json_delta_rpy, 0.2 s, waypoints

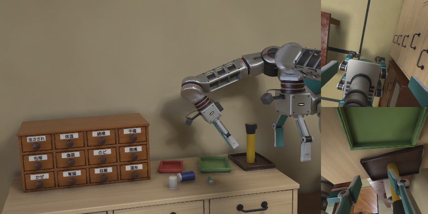R 408 -549 106, -56 13 -82, -11 -99 -9, 60. L 416 -44 197, 0 0 -100, 0 -100 0, 144. Camera 1024 1124 570, -20 -96 -18, -98 20 -4

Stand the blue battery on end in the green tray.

{"right": {"position": {"x": 62.5, "y": 41.7, "z": -13.4}, "rotation": {"roll": -1.6, "pitch": -9.4, "yaw": 4.9}, "grip": 0.40}, "left": {"position": {"x": 0.6, "y": 0.4, "z": -0.3}, "rotation": {"roll": 0.0, "pitch": 0.1, "yaw": 0.0}}}
